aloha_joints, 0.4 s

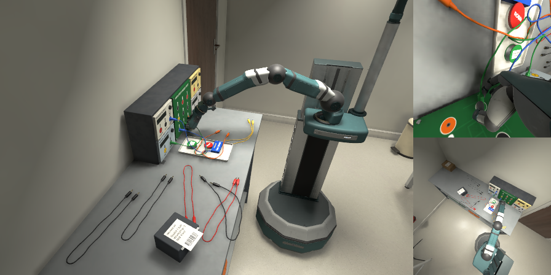R joints 76 60 61 22 -109, 215 -763 50, -39 -77 -51, 77 3 -64, 2, tips 18 34 106, 21 57 108, 6 45 62. Torso joints 620. Base. Camera 1389 -272 857, -78 -24 -58, -30 96 0
[1.324, 1.040, 1.056, 0.383, -1.904, 0.02, 0.018, 0.034, 0.106, 0.021, 0.057, 0.108, 0.006, 0.045, 0.062, 0.620, 0.000, 0.000, 0.000]

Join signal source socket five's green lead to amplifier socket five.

[1.326, 1.054, 1.030, 0.394, -1.906, 0.00, 0.019, 0.050, 0.097, 0.022, 0.042, 0.098, 0.006, 0.044, 0.063, 0.620, 0.000, 0.000, 0.000]
